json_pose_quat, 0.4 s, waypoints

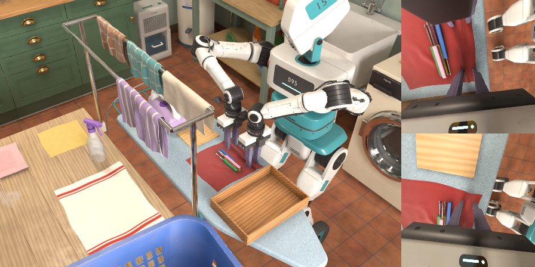R 401 -85 893, 0 0 -100, -100 5 0, 29. L 413 54 892, 0 0 -100, -100 9 0, 29. Base. Camera 1356 843 2102, -49 -58 -66, -76 65 -1
{"right": {"position": [0.401, -0.085, 0.893], "rotation": [0.000, 0.690, -0.724, 0.001], "gripper": 0.029}, "left": {"position": [0.413, 0.054, 0.892], "rotation": [0.000, 0.673, -0.740, -0.001], "gripper": 0.029}, "base": [0.000, 0.000, 0.000]}

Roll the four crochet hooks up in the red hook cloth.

{"right": {"position": [0.402, -0.085, 0.889], "rotation": [0.001, 0.690, -0.724, 0.000], "gripper": 0.019}, "left": {"position": [0.414, 0.055, 0.889], "gripper": 0.019}}
